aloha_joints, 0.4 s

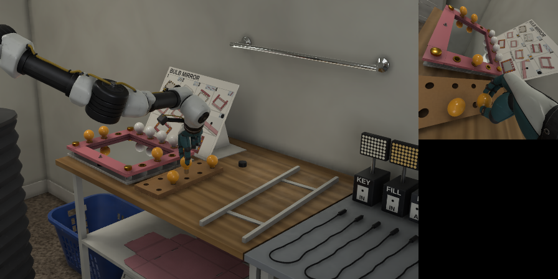R joints 0 65 72 97 -58 -57, 384 -584 87, 0 0 -100, 87 49 0, 27, tips 15 25 124, 24 67 125, 6 68 126, -10 43 56, -22 42 51. Torso joints 398. Base. Camera -1273 -1165 779, 90 27 -34, 29 -96 -1
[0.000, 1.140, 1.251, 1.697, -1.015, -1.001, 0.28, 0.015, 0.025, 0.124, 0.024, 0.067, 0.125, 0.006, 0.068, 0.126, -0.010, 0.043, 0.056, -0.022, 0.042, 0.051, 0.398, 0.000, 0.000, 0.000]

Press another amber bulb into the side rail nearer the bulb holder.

[-0.182, 1.389, 1.491, 1.934, -0.926, -0.966, 0.13, 0.019, 0.063, 0.108, 0.021, 0.049, 0.119, 0.005, 0.047, 0.116, -0.011, 0.043, 0.056, -0.021, 0.042, 0.051, 0.398, 0.000, 0.000, 0.000]
